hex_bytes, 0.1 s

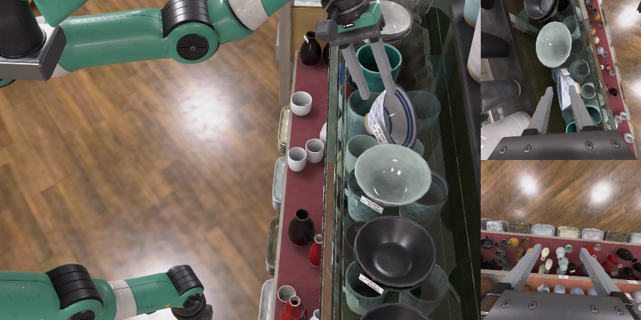R -162 1202 451, 0 100 0, 12 0 99, 80. L 183 674 654, 36 87 -33, -85 46 28, 32. Base. Camera 2184, -5 79 61, 100 6 0

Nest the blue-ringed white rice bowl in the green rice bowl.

8008008008008008000007EC80D7EF800800800999800800800
